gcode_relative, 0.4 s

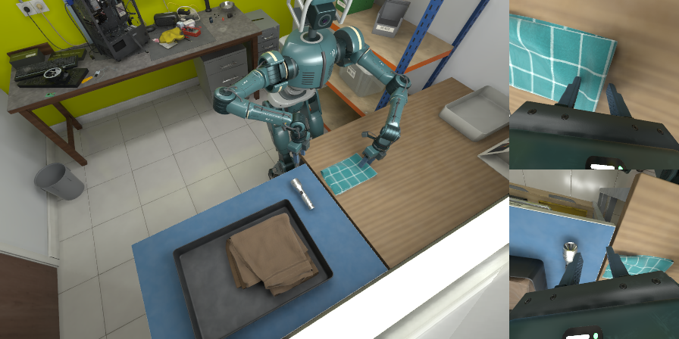R 402 -254 123, 14 8 -99, -44 90 1, 44. L 532 60 21, 0 -20 -98, -1 98 -20, 48. Base. Camera 908 -689 1021, -50 21 -84, 44 90 -4

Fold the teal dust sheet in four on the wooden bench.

T2 G91 G1 X-0.5 Y-0.2 Z-2.9
